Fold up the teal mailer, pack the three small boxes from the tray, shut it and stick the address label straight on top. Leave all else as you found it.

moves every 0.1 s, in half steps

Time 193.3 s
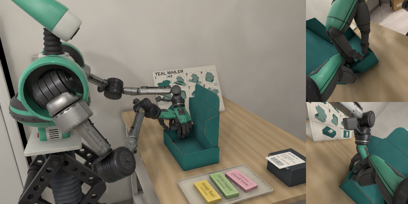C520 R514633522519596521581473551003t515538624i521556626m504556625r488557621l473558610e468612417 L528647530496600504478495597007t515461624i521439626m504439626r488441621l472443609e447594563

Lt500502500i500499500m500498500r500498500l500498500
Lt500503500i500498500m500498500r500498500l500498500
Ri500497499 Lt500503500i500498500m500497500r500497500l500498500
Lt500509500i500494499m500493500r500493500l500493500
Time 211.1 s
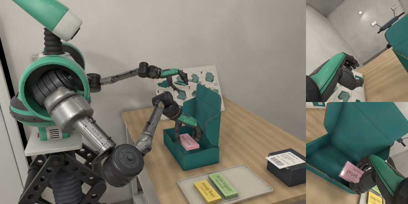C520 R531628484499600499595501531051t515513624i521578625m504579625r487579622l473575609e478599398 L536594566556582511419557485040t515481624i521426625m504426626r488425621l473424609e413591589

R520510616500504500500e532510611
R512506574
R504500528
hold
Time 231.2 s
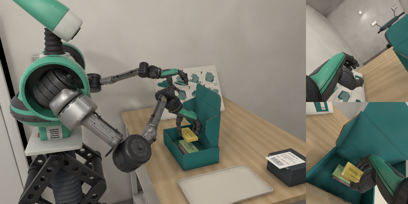C520 R534629501500600499596501529047t514515624i521577625m504577626r487577622l473573609e481601415 L536595567556582510419557485040t515481624i521426625m504426626r488425621l473424609e413591589

R500500500
hold
hold
hold
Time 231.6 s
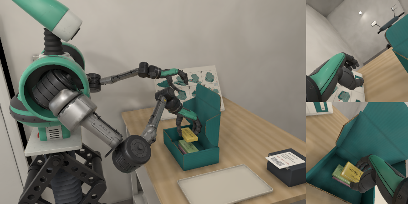C520 R534629500500600500596500529047t514515624i521577625m504577626r487577622l473573609e481601415 L536594566556582511419557485040t515481624i521426625m504426626r488425621l473424609e413591589

R503522503t501524496i500489499m501491498r500497499e499500498
R505542506t502532492i499485497m501489497r500496499e494504498
R505554506t502532492e491510502
R503550505t502533491i499483497m500487497l500499500e491512504
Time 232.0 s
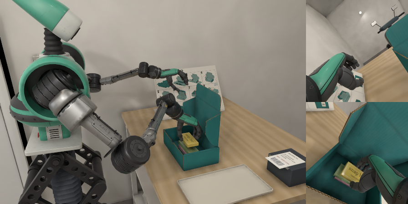C520 R535638501500600500596500529046t515516624i521577625m504577625r487577621l473573609e480602415 L536594566556582511419557485040t515481624i521426625m504426626r488425621l473424609e413591589

R501538502
R499522502
R499514502
R500512500
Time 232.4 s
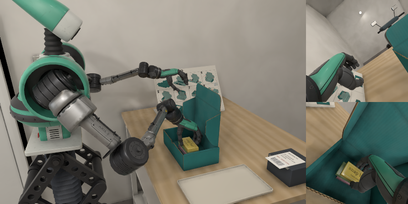C520 R535643502500600500596500529046t515516624i521577626m504577626r487577621l473572609e479604415 L536594566556582510419557485040t515481624i521426625m504426626r488425621l473424609e413591589

hold
R498502499t501525495i500487498m500490498
Rt500509499i500496499m500497499r500499500
Rt500499500i500501500m500501500r500501500l500501500
Rt500499500i500501500m500501500r500502500l500502500
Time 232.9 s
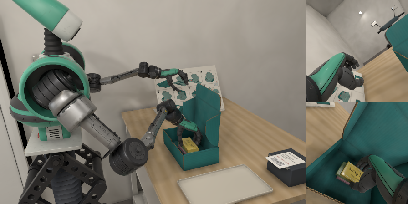C520 R535643502500600500596500529049t515515624i521578625m504578626r487577622l473572609e479604415 L536594566556582511419557485040t515481624i521426625m504426626r488425621l473424609e413591589

Rt500499500i500502500m500502500r500502500l500503500
Rt500498500i500502500m500502500r500503500l500503500
Rt500494500i500505500m500505500r500505500l500507500
Ri500506500m500506500r500505500l500511500
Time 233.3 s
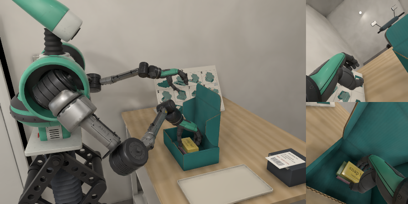C520 R535643502500600500596500529057t515510625i521583625m503582626r487582622l473579609e479604415 L536594566556582510419557485040t515481624i521426625m504426626r488425621l473424609e413591589

Rt500497500i500503500m500503500
Rl500505500
Rt500501500i500499500
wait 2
R489452495t500505500i500495500m501494500r501494500l500495500
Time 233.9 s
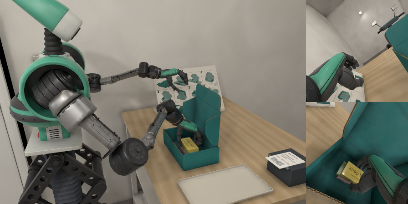C520 R534643502500600500596500529060t515509624i521584625m503584626r487584621l473586609e479604415 L536594566556582510419557485040t515481624i521426625m504426626r488425621l473424609e413591589

R478408483t500511500i500489500m501488500r501489500l500490500
R472402452t500512500i500488500m500487500r500488500l500489500
R472428419t500511500i500488500m500487500r500488500l500490500
R475460393t500510500i500489500m500494500r500489500l500489500e481480401
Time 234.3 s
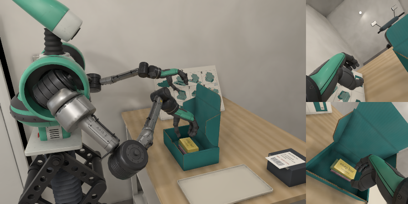C520 R530627493501600500596499529035t515521625i521571626m504570626r487571622l473574610e479601407 L536594566556582510419557485040t515481624i521426625m504426626r488425621l473424609e413591589

R483482380500500500500t500509500i500494500m500494500r500495500l500496500e469474387
R500494379502500492500t500504500i500495500r500496500l500495500e456466379
R517496384503500482500m500498499
R551496404507500469500t500505498i500495499m500497499r500499500
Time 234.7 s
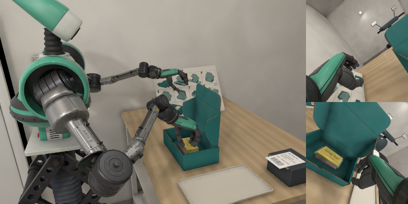C520 R530625469507600502596493529021t515528625i521564626m504564626r488564622l472567610e471595382 L536594566556582510419557485040t515481624i521426625m504426626r488425621l473424609e413591589

R582496428512500458500t500502500i500499500m500499500
R600500444515500450500i500501500
R608500452515502448500
R610502457516502446500
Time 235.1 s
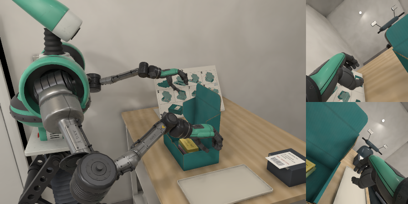C520 R553624455542590512586456525018t515531625i521563625m504563626r488564622l472566610e463591372 L536594566556582510419557485040t515481624i521426625m504426626r488425621l473424609e413591589

R610502457516500446500
R610502457516500446500
R606502458515502448500
R585506465513502456500
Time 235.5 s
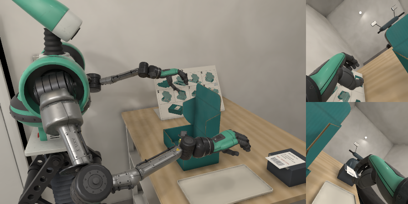C520 R577623447571567521564426519018t515531625i521563625m504563626r488564622l472566610e458602381 L536594566556582511419557485040t515481624i521426625m504426626r488425621l473424609e413591589

R567508472508502465500
R557508475508502473500
R550510479507502477500
R528510489
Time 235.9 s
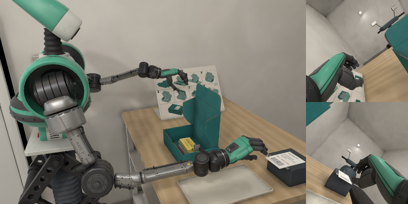C520 R588624442582551524549414514018t515531625i521563625m504563626r488564622l472566610e455618409 L536594566556582511419557485040t515481624i521426625m504426626r488425621l473424609e413591589

R508508500502500494500
hold
hold
L500472479
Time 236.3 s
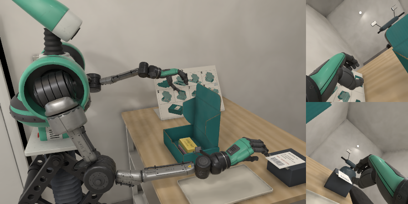C520 R589624442583550524548414515018t515531625i521563625m504563626r488564622l472566610e455619416 L536594566556582511419557485040t515481624i521426625m504426626r488425621l473424609e413591589

L502444459500502500500e532490499
L503424438500504500500
L507424427
L513432412500504500500
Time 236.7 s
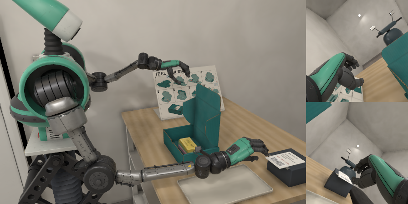C520 R589624443583550524548414515018t515531625i521563625m504563626r488564622l472566610e455619415 L537579553556582510419557486040t515481624i521426625m504426626r488425621l473424609e422590587

L522448404
L532468399502502499500
L539486397502502501500
L541498395500504500500e569500437
